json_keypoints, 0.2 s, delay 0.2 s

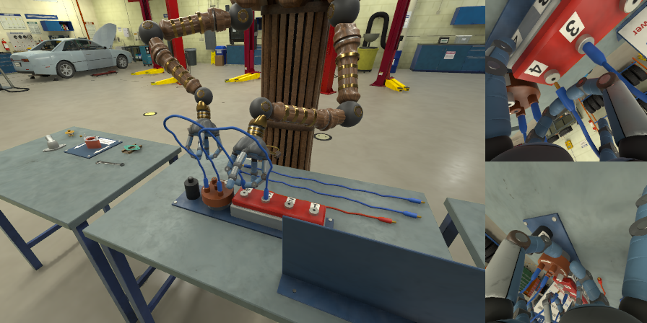R 602 -213 107, 48 20 -85, -43 90 -3, 26, tips 0 -23 163, 143 0 160, 0 23 163, -145 0 159. L 760 39 135, 63 0 -78, 1 100 0, 10, tips 0 14 161, 116 0 177, 0 -15 161, -115 1 177. Base. Camera 1316 283 592, -79 -34 -51, -39 92 -2
{"right": {"points": [543.7, -236.8, 209.2, 611.7, -233.9, 107.7, 592.0, -192.4, 106.1], "thumb": [0.0, -22.9, 162.7], "index": [143.1, -0.1, 160.2], "middle": [0.0, 22.7, 163.0], "ring": [-144.9, -0.2, 158.7]}, "left": {"points": [684.5, 39.3, 228.7, 760.1, 53.9, 135.4, 759.9, 24.2, 135.3], "thumb": [0.0, 14.2, 161.4], "index": [115.6, 0.1, 176.5], "middle": [-0.3, -15.1, 161.2], "ring": [-115.2, 0.7, 177.3]}, "base": [0.0, 0.0, 0.000]}

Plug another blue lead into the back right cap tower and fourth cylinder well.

{"right": {"points": [544.8, -238.2, 208.6, 612.2, -235.5, 106.7, 592.5, -194.1, 105.1], "thumb": [0.0, -23.3, 162.5], "index": [147.3, -0.1, 156.0], "middle": [0.0, 22.5, 163.0], "ring": [-146.6, -0.2, 156.9]}, "left": {"points": [685.4, 39.0, 227.6, 761.0, 48.8, 134.4, 760.8, 28.8, 134.3], "thumb": [0.0, 0.7, 150.6], "middle": [-0.5, 6.9, 143.2], "ring": [-115.4, 0.5, 177.2]}, "base": [0.1, 0.0, 0.000]}
